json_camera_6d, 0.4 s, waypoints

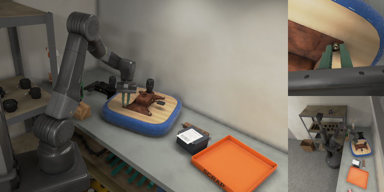R -107 37 1345, -10 87 48, -99 -5 -11, 15. Base. Camera 1711, 9 -88 -47
{"arm": {"position": [-0.107, 0.037, 1.345], "rotation": [0.073, 0.482, -0.873, -0.993, -0.049, -0.110], "gripper": 0.015}, "base": [0.000, 0.000, 0.000]}

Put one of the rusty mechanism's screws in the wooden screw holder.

{"arm": {"position": [-0.108, 0.047, 1.350], "rotation": [0.073, 0.483, -0.873, -0.993, -0.049, -0.110], "gripper": 0.015}, "base": [0.000, 0.000, 0.000]}
